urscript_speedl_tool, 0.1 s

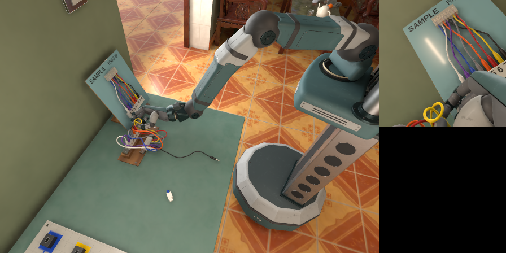R -202 641 510, -69 22 -69, -71 -3 70, 0, tips 18 37 105, 19 54 107, 6 45 63. Base. Camera 704, 1 78 62, 100 -1 0

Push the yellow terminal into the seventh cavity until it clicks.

speedl(in_tool([0.014, 0.002, 0.000, 0.00, 0.00, 0.00]), a=5)
rq_move(255)
set_thumb([0.000, -0.009, 0.001])
set_index([-0.008, 0.011, 0.013])
set_middle([0.000, -0.001, 0.010])
set_base([0.000, 0.000, 0.00])
